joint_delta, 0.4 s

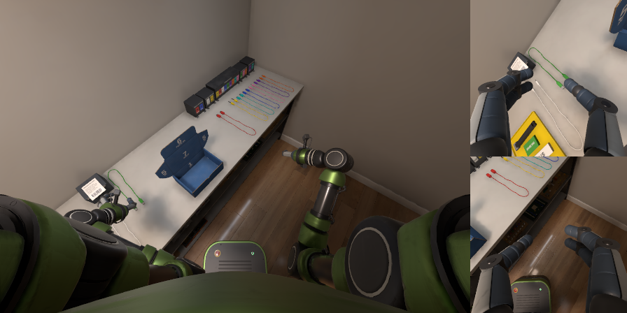R joints 22 -4 126 52 -97 69, 529 -270 1094, 67 0 -74, 2 -100 2, 50, tips 0 -34 146, 12 33 147, -12 33 146. L joints 66 -17 132 35 -112 15, 323 484 1043, 62 41 -66, 1 -85 -52, 49, tips 0 33 145, 12 -32 147, -12 -33 147. Torso joints 747. Base. Head 0 58. Camera 101 0 1739, 53 0 -85, 0 -100 0

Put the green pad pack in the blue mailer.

R500500500500500500501t500500500i500500500m500501500 L561531447304496339498t500499500i500500500m500500500 B500500500 E501500
